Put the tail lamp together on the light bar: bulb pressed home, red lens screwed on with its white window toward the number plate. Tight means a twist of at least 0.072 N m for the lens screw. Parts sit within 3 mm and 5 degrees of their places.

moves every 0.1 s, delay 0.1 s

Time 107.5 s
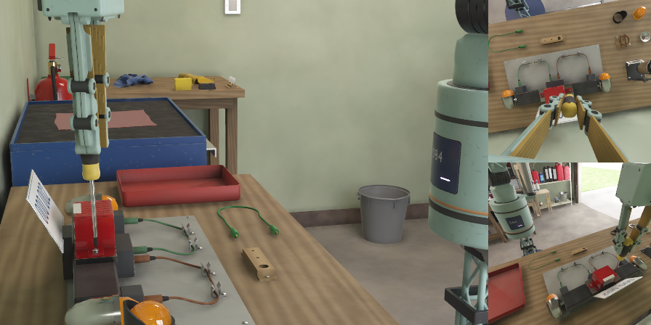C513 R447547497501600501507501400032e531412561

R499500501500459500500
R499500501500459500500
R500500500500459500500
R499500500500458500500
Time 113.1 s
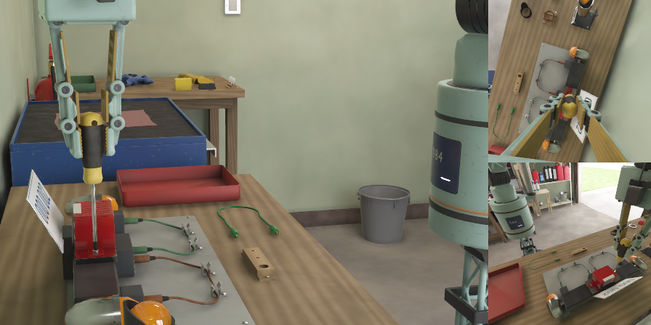C513 R447549496500600500406500467032e531413561

hold
hold
R501501500
R501497500500498500500
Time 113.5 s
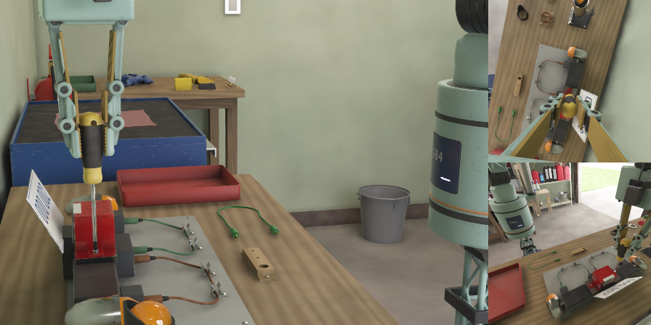C513 R447549496500600500405500467032e531412561

R500496500500484499500
R500496500500468499500
R499499500500460499500
R500500501500459500500
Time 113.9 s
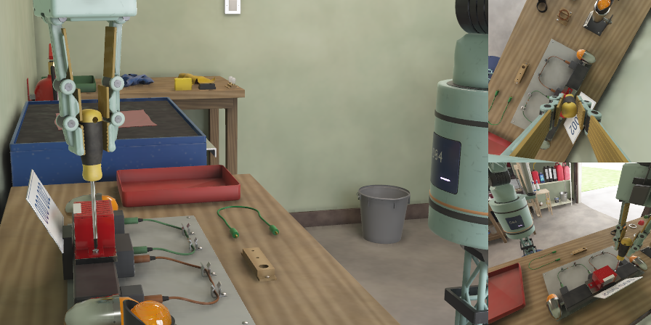C513 R447548496501600500425501434032e531413561

R500500501500460501500
R500500501500460501500
R500500501500460500500
R500499501501459500500
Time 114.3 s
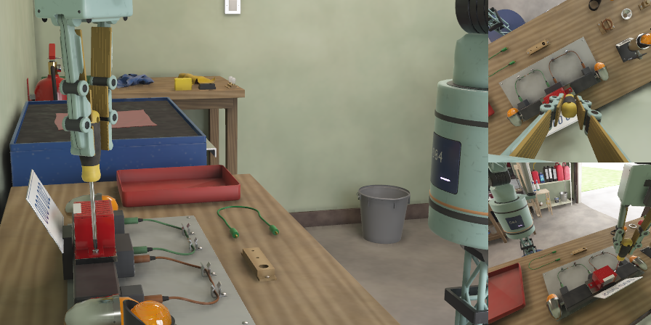C513 R447548497500600500475500403032e531412561

R500500500501458500500
R500500500500458500500
R499500500500458500500
R499499501500458500500
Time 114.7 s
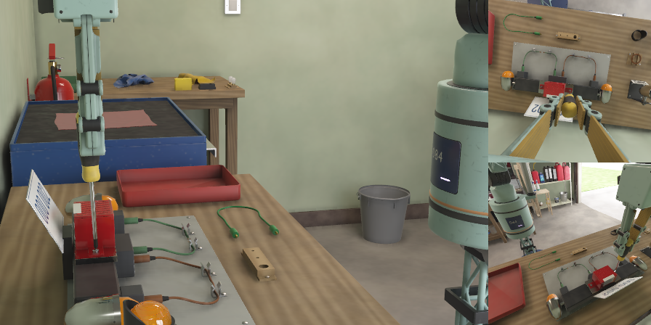C513 R446548497500600500537500407032e531412561

R500500500500458500500
R500500500500459500500
R499500500500460500500
R499499500500460500500
